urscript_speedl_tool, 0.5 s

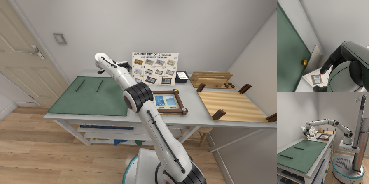R -86 507 696, 60 80 -8, 15 -1 99, 22, tips 21 34 176, 22 93 178, 9 62 105, -14 57 94, -30 55 84. Base. Camera 609, 0 71 70, 100 0 0

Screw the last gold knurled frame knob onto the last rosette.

speedl(in_tool([0.097, 0.077, -0.007, -0.11, -0.10, -0.19]), a=5)
rq_move(233)
set_thumb([-0.002, -0.003, 0.003])
set_index([-0.003, 0.020, 0.006])
set_middle([0.000, 0.002, 0.004])
set_ring([-0.002, 0.000, 0.004])
set_little([0.001, 0.000, 0.002])
set_base([0.000, 0.000, 0.000])
